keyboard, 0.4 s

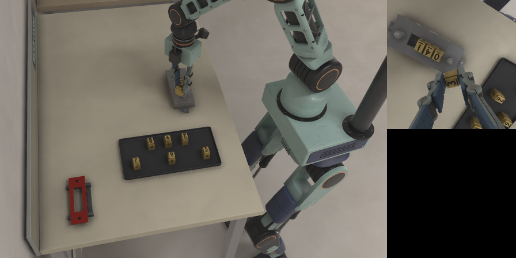R 21 1022 978, 1 100 0, 83 -1 -56, 25. Base. Camera 1134, 5 79 61, 100 -6 0

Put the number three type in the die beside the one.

> a8 f3 w76 q35 x25
